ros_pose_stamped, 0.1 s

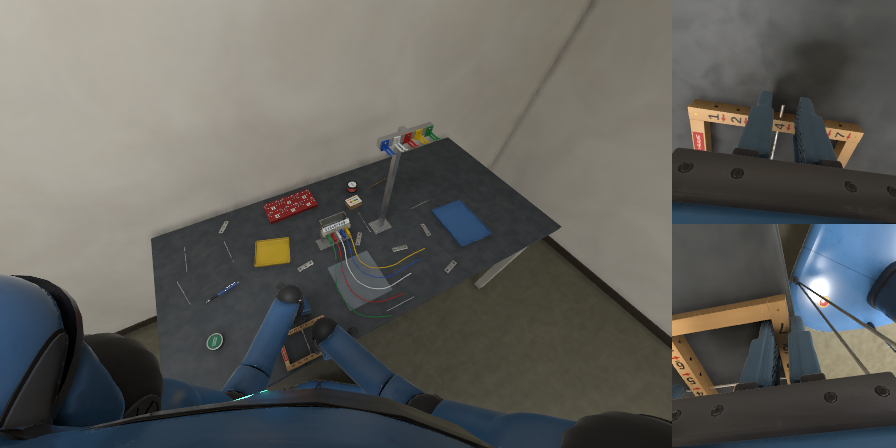R 288 66 16, 0 0 -100, -84 -54 0, 15. L 367 183 30, 1 0 -100, 54 -84 0, 24. Base. Camera 104 10 988, 60 8 -80, 13 -99 0
right_pose: {position: {x: 0.2880, y: 0.0660, z: 0.0162}, orientation: {x: 0.878, y: -0.479, z: 0.001, w: 0.001}}
right_gripper: {position: 0.0146}
left_pose: {position: {x: 0.3668, y: 0.1834, z: 0.0303}, orientation: {x: 0.959, y: 0.282, z: 0.006, w: 0.001}}
left_gripper: {position: 0.0238}
base: {forward: 0.0000, left: 0.0000, turn_left: 0.000}

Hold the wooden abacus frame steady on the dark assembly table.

right_pose: {position: {x: 0.2880, y: 0.0661, z: 0.0160}, orientation: {x: 0.878, y: -0.480, z: 0.001, w: 0.001}}
right_gripper: {position: 0.0465}
left_pose: {position: {x: 0.3714, y: 0.1947, z: 0.0636}, orientation: {x: 0.959, y: 0.282, z: 0.005, w: 0.000}}
left_gripper: {position: 0.0242}
base: {forward: -0.0001, left: 0.0000, turn_left: 0.000}
